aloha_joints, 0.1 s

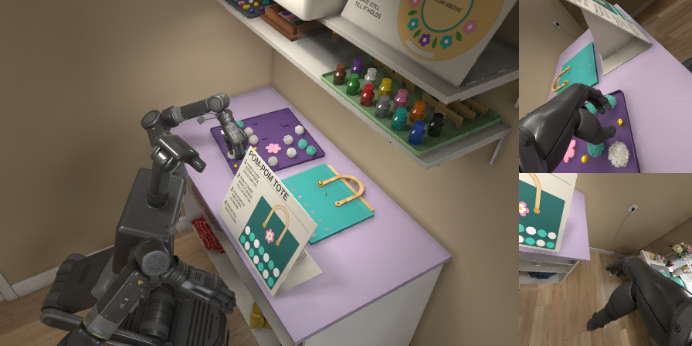R joints 57 111 17 123 118 -94 37, 319 -345 1044, 0 0 -100, 100 0 0, 96, tips 15 -12 123, 21 106 124, 4 106 125, -13 107 122, -28 104 102. L joints 115 118 -71 122 125 -84 -38, 298 423 873, 0 0 -100, -67 74 0, 30, tips 15 -24 125, 24 -70 125, 6 -69 125, -10 -40 66, -21 -39 60. Torso joints 100. Base. Camera 514 -955 2060, -6 73 -68, 100 6 -3
[2.009, 2.053, -1.242, 2.136, 2.180, -1.468, -0.659, 0.31, 0.015, -0.024, 0.125, 0.024, -0.070, 0.125, 0.006, -0.069, 0.125, -0.010, -0.040, 0.066, -0.021, -0.039, 0.060, 1.002, 1.940, 0.296, 2.147, 2.067, -1.641, 0.641, 1.00, 0.015, -0.012, 0.123, 0.021, 0.106, 0.124, 0.004, 0.106, 0.125, -0.013, 0.107, 0.122, -0.028, 0.104, 0.102, 0.100, 0.000, 0.000, 0.000]

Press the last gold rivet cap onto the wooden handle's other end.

[2.007, 2.057, -1.249, 2.141, 2.178, -1.462, -0.662, 0.31, 0.015, -0.024, 0.125, 0.024, -0.070, 0.125, 0.006, -0.069, 0.125, -0.010, -0.040, 0.066, -0.021, -0.039, 0.060, 1.002, 1.940, 0.296, 2.147, 2.067, -1.640, 0.641, 1.00, 0.015, -0.012, 0.123, 0.021, 0.106, 0.124, 0.004, 0.106, 0.125, -0.013, 0.107, 0.122, -0.028, 0.104, 0.102, 0.101, 0.000, 0.000, 0.000]
